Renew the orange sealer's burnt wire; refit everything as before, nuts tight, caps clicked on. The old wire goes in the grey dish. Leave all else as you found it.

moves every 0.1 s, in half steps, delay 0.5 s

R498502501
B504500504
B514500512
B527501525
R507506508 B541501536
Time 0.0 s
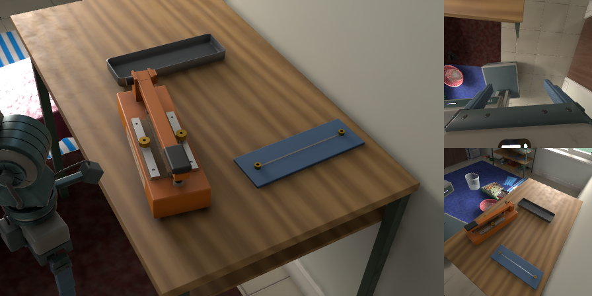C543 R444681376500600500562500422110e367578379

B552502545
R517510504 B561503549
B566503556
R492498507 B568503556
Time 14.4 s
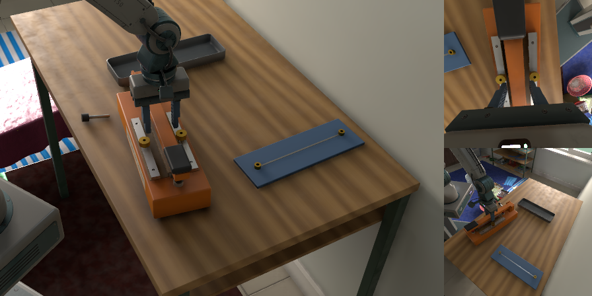C543 R477703482500600500405500468030e418585451

R498492501
R498482501
R498468501
R497460503500500500500
R497446503
R497442505
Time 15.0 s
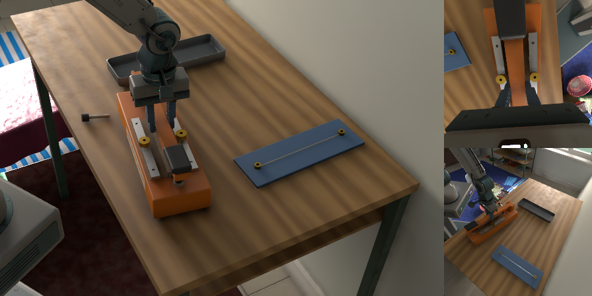C543 R477702482500600500405500468030e418585451

R489448518
R476464534
R460480558
R448492577
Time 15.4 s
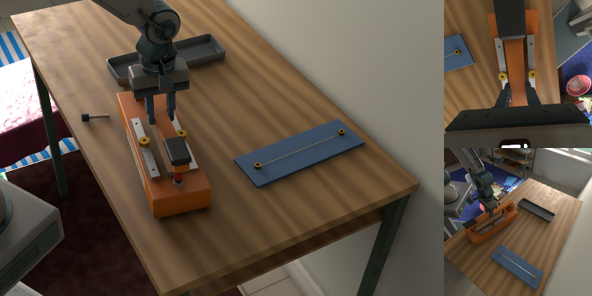C543 R477695482500600500405500468030e414583448

R435500596
R428502607
R424502611
R422502612
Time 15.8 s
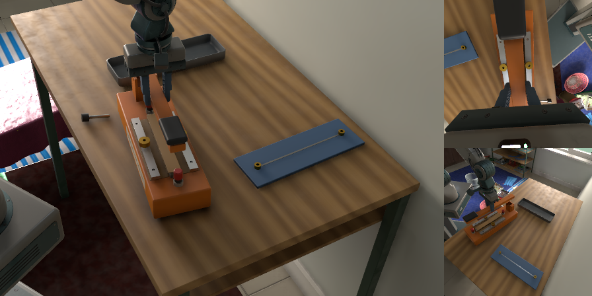C543 R473687488500600500405500468030e410581446

R424500614
R424500614
R424502611
R422502612
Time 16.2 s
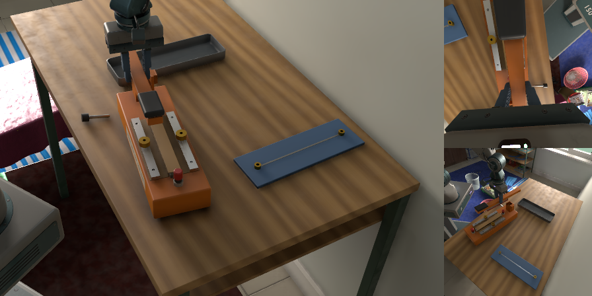C543 R460687508500600499405500468030e408583453

R424502614e506526556
R425504612
R433516600501500502500
R440532586
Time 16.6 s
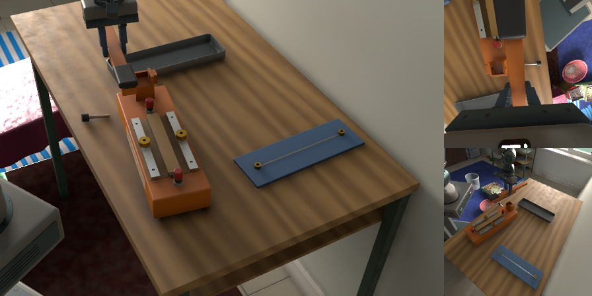C543 R445686531501600499405500468030e407586464

R456560565
R470584545
R486600523
R497600508
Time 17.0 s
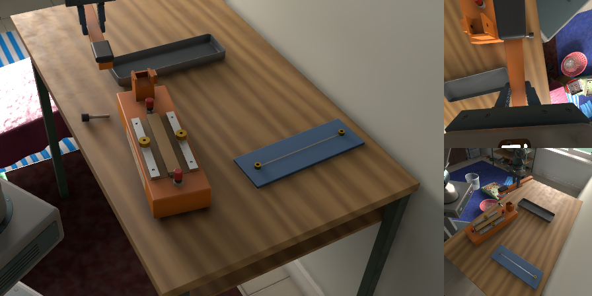C543 R430688553500600499405500468030e406593478

R503588500
R506572500
R506552500
R506538500
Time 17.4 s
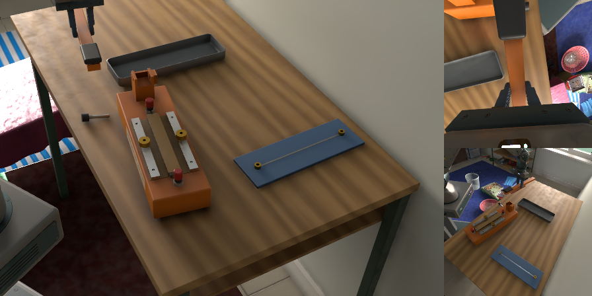C543 R423705563500600500405500468030e406601490

R504526502
R503520503500500500500
R503512503
hold
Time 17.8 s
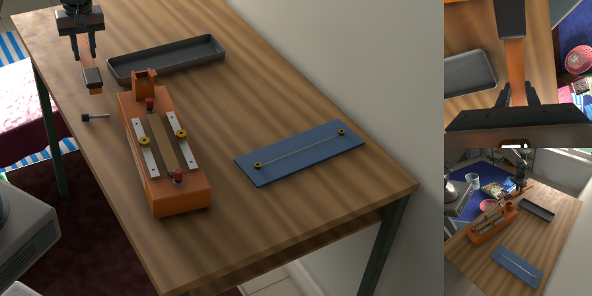C543 R423717563500600500405500468030e408607495

hold
hold
hold
R500502503
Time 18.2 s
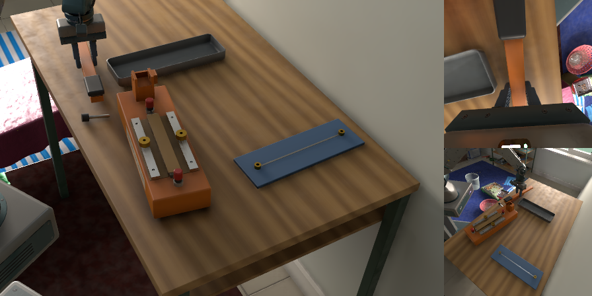C543 R423721563500600500405500468030e409609497

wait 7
R501504502500500500518
hold
hold
hold
hold
hold
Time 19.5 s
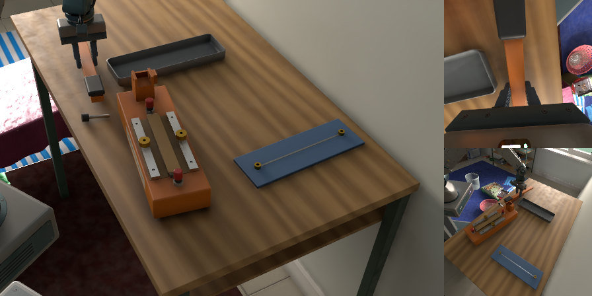C543 R423721563500600500405500468035e409609497

hold
hold
hold
R501504504
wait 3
R501494502
R501482502500500500487
R501456502500502500500
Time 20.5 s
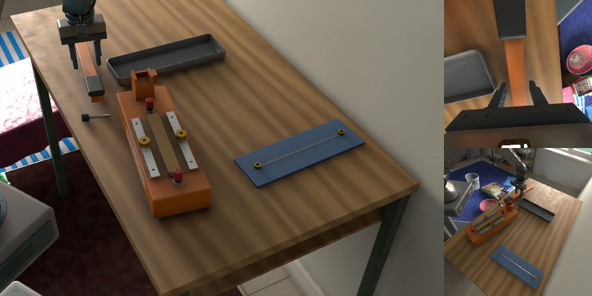C543 R423721563500600500405500468048e409609497

R501434502500504500500
R503412497500506500500
R508406488499508498500
R519422467499508498500
R533446443498510501500
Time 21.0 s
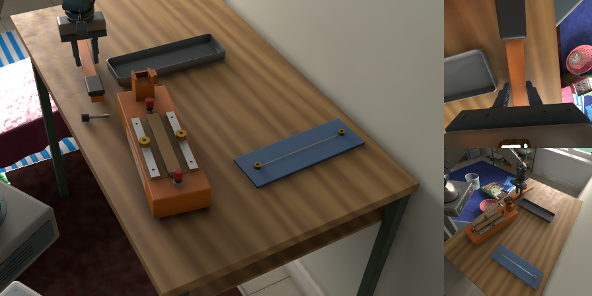C543 R423717563500600500405500468035e408607495

R549472413498512501500
R559488394500514500500
R565498383500514500500
R565498380498514501500
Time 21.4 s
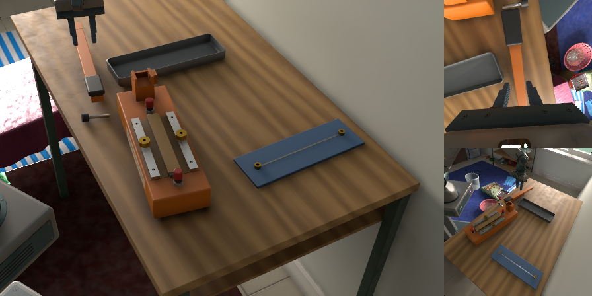C543 R425699559501600501404501473035e406599487

R567498379498516501500
R565498380497516500500
R565498380499514498500
R565496380499514498500
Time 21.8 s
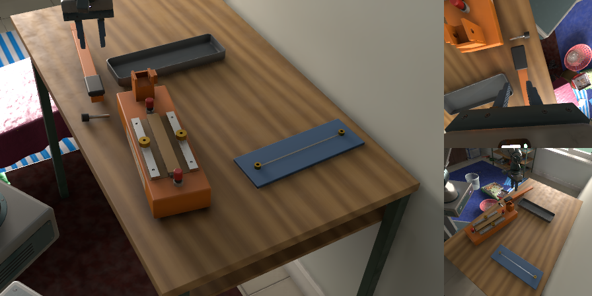C543 R436694539500600501402501482035e407590472

R564496378500514500500
R561496381497514500500
R555498392497512500500
R548498406497508500500
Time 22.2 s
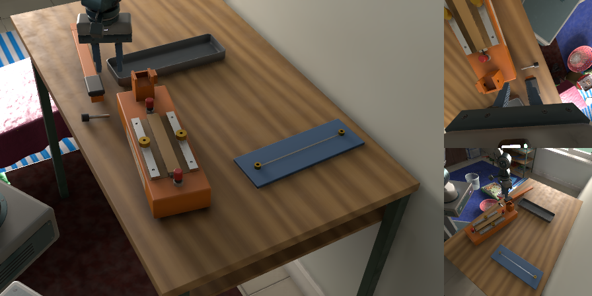C543 R449693514500600500400500492035e407584459

R535502425499506498500
R524510442499504498500
R511526467499504498500
R501540486499504498500
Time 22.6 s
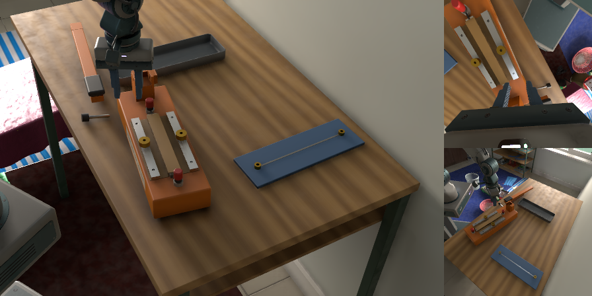C543 R463693487500600500400500503035e407581448

R499544498
R501532502
R503518503
hold
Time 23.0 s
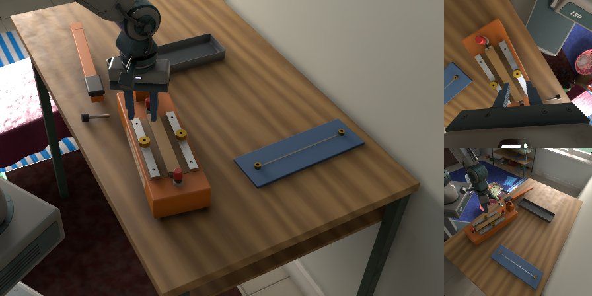C543 R468696477500600500400500506035e407580444

hold
hold
hold
hold
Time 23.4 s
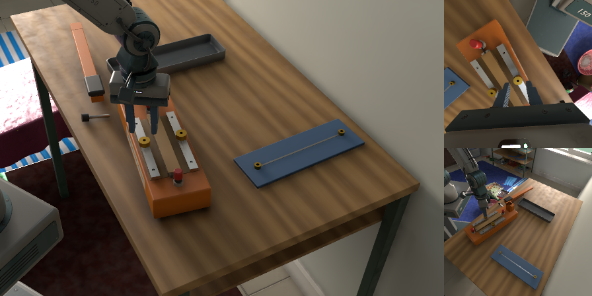C543 R469701476500600500400500506035e410582447

hold
R496500501
hold
hold
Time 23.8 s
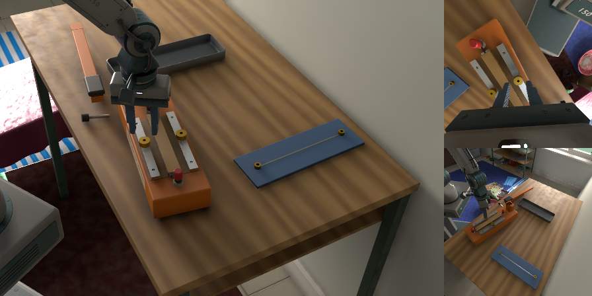C543 R469701477500600500400500506035e410582448

hold
hold
hold
hold
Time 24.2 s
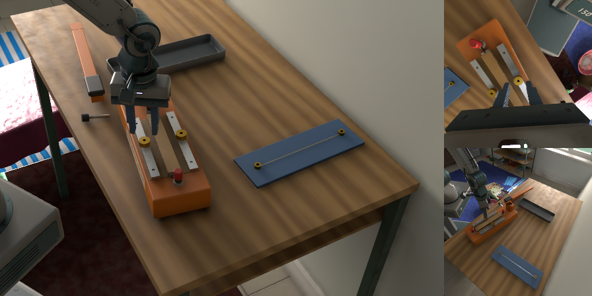C543 R468701476500600500400500506035e410582447

R497512503
R497522503e526508506
R497534503
R498538501500502500500
R498534501
R498526501
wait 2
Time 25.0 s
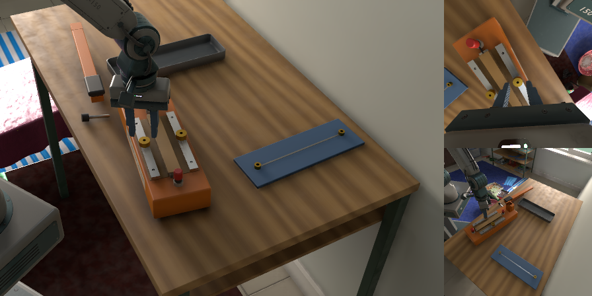C543 R468704477500600500400500507035e412582448

hold
R498502501500500500465
hold
hold
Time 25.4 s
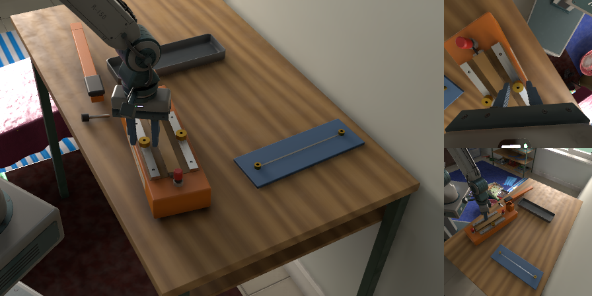C543 R468710476500600500400500507035e415584451

hold
hold
hold
R497502503500454500500
R497502503500408500500
